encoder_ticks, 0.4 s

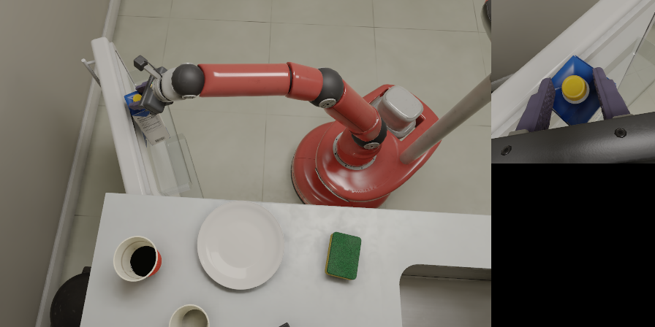R joints 38 29 4 51 -21 55 26, 602 -455 242, 42 -62 -66, -83 -56 0, 44. Torso joints 190. Camera 704 112 1120, -21 -25 -95, -75 66 -1
2477,2375,2098,2626,1803,2679,2344,44,190

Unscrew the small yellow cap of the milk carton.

2415,2459,2041,2461,1758,2845,2452,44,190
